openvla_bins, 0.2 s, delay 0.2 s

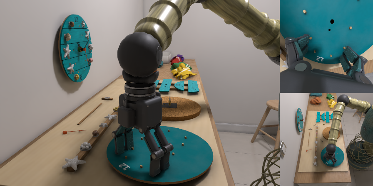R 2 146 499, 1 96 28, 69 20 -69, 100. Base. Camera 317, -1 -96 -28

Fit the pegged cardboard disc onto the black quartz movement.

128 115 125 128 128 128 216 128 128 128
